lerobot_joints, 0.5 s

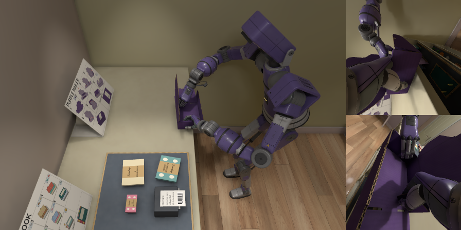R joints 49 53 -46 109 53 -49 -25, 486 -188 858, 28 -16 -95, 48 88 0, 0, tips 15 39 124, 18 51 124, 5 50 125, -12 49 121. L joints 48 35 -50 105 57 -36 -70, 493 10 867, 67 -19 -72, 15 98 -12, 4, tips 16 -46 124, 20 -64 125, 4 -65 124, -12 -66 122. Torso joints 466. Base. Camera 717 965 2048, -10 -67 -74, -99 13 1
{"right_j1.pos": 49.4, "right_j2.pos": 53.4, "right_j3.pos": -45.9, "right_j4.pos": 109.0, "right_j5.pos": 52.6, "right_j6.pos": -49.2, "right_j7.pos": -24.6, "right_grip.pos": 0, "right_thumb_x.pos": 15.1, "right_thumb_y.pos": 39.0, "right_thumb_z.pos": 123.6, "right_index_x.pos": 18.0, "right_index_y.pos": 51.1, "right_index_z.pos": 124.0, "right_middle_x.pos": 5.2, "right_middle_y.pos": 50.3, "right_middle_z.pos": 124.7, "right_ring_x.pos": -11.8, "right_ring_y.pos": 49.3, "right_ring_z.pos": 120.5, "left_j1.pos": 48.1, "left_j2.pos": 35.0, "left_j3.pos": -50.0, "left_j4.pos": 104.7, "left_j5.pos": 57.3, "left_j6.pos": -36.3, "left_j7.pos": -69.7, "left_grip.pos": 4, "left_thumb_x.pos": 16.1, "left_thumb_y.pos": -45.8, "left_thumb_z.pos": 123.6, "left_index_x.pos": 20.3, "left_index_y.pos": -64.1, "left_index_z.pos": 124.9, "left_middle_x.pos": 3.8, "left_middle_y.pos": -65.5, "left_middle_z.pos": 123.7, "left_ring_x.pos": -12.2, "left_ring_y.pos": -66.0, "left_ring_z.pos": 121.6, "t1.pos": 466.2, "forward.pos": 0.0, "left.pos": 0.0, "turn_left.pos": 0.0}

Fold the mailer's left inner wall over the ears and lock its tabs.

{"right_j1.pos": 49.6, "right_j2.pos": 53.4, "right_j3.pos": -46.0, "right_j4.pos": 109.9, "right_j5.pos": 52.1, "right_j6.pos": -50.8, "right_j7.pos": -23.6, "right_grip.pos": 0, "right_thumb_x.pos": 15.0, "right_thumb_y.pos": 38.0, "right_thumb_z.pos": 123.6, "right_index_x.pos": 17.9, "right_index_y.pos": 52.2, "right_index_z.pos": 124.0, "right_middle_x.pos": 4.8, "right_middle_y.pos": 51.4, "right_middle_z.pos": 124.7, "right_ring_x.pos": -11.8, "right_ring_y.pos": 51.2, "right_ring_z.pos": 120.6, "left_j1.pos": 48.2, "left_j2.pos": 35.3, "left_j3.pos": -49.7, "left_j4.pos": 105.8, "left_j5.pos": 56.5, "left_j6.pos": -37.4, "left_j7.pos": -68.6, "left_grip.pos": 6, "left_thumb_x.pos": 15.9, "left_thumb_y.pos": -44.8, "left_thumb_z.pos": 123.6, "left_index_x.pos": 20.3, "left_index_y.pos": -65.3, "left_index_z.pos": 124.9, "left_middle_x.pos": 3.7, "left_middle_y.pos": -66.6, "left_middle_z.pos": 123.9, "left_ring_x.pos": -12.3, "left_ring_y.pos": -67.1, "left_ring_z.pos": 121.6, "t1.pos": 465.0, "forward.pos": 0.0, "left.pos": -0.1, "turn_left.pos": 0.0}
